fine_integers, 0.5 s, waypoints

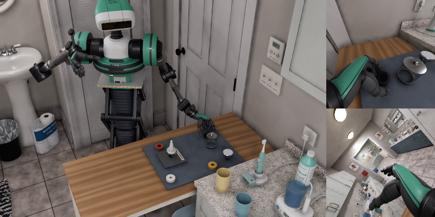R 526 -22 625, 43 90 0, 90 -43 -3, 96, tips 15 -12 123, 21 106 124, 4 106 125, -13 107 122, -28 104 102. L 267 555 37, 57 24 -79, 39 -92 0, 46, tips 15 -5 124, 16 -88 125, 6 -44 74, -10 -40 66, -21 -39 59. Base. Camera 1957 417 1390, -82 -6 -57, -7 100 -1
52639,-2167,62519,-15350,-9352,-15052,9600,1494,-1202,12307,2111,10564,12424,395,10632,12533,-1255,10667,12163,-2813,10436,10223,26673,55508,3716,-27970,-5619,-9615,4591,1535,-484,12433,1562,-8775,12514,593,-4375,7439,-998,-4010,6645,-2101,-3857,5936,0,0,0

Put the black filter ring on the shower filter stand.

52625,-2201,62485,-15351,-9350,-15051,9600,1492,-1201,12307,2112,10562,12425,393,10631,12533,-1256,10666,12163,-2814,10435,10223,26654,55538,2695,-27967,-5623,-9612,4228,1529,-786,12435,1560,-8648,12518,644,-4376,7456,-995,-4008,6600,-2105,-3920,5961,-6,5,-6
